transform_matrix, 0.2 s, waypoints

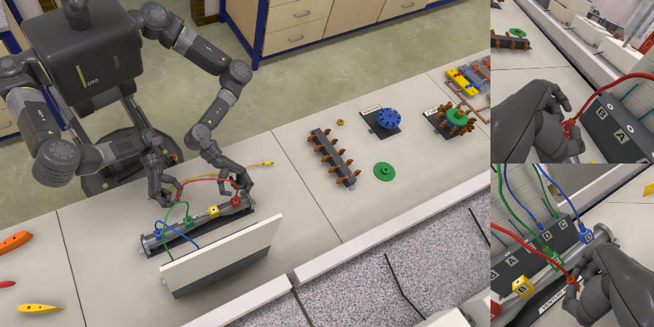R 542 -13 64, 78 42 -47, 47 -88 0, 2, tips 18 34 106, 18 58 108, 6 45 62, -10 43 56, -22 42 51. L 654 125 108, 74 -44 -50, -50 -86 2, 13, tips 18 -27 106, 17 -67 107, 6 -43 74, -10 -40 66, -21 -39 59. Base. Camera 1006 -205 1120, -36 36 -86, 62 78 7
right matrix: 0.415 0.472 0.778 0.542 0.221 -0.882 0.417 -0.013 0.883 0.000 -0.470 0.064; gripper: 0.002; thumb: 0.018 0.034 0.106; index: 0.018 0.058 0.108; middle: 0.006 0.045 0.062; ring: -0.010 0.043 0.056; little: -0.022 0.042 0.051
left matrix: 0.441 -0.503 0.743 0.654 -0.241 -0.864 -0.442 0.125 0.865 0.016 -0.502 0.108; gripper: 0.013; thumb: 0.018 -0.027 0.106; index: 0.017 -0.067 0.107; middle: 0.006 -0.043 0.074; ring: -0.010 -0.040 0.066; little: -0.021 -0.039 0.059
base: 0.000 0.000 0.000

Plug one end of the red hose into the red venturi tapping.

right matrix: 0.415 0.472 0.778 0.543 0.221 -0.882 0.417 -0.012 0.882 -0.001 -0.470 0.066; gripper: 0.000; thumb: 0.018 0.041 0.102; index: 0.020 0.053 0.106; middle: 0.006 0.044 0.063
left matrix: 0.441 -0.503 0.743 0.642 -0.241 -0.864 -0.442 0.134 0.864 0.016 -0.503 0.114; thumb: 0.018 -0.028 0.107; middle: 0.006 -0.044 0.075; ring: -0.010 -0.040 0.065; little: -0.021 -0.040 0.058
